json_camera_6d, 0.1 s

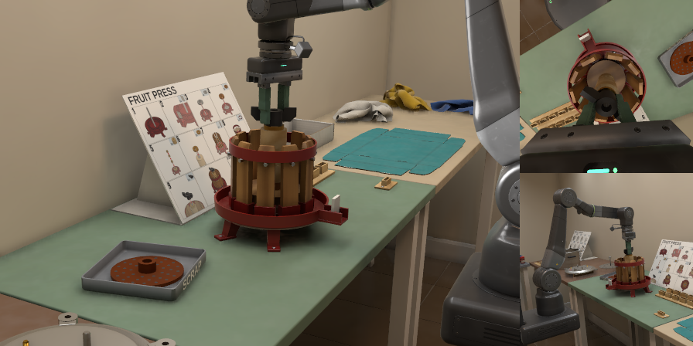R 28 -114 1456, -2 96 28, -75 17 -64, 36. Base. Camera 542, 2 -96 -28
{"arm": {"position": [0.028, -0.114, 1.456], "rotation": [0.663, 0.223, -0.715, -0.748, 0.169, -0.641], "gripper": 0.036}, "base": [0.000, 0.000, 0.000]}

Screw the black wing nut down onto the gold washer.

{"arm": {"position": [0.028, -0.115, 1.456], "rotation": [0.552, 0.244, -0.797, -0.833, 0.136, -0.536], "gripper": 0.025}, "base": [0.000, 0.000, 0.000]}
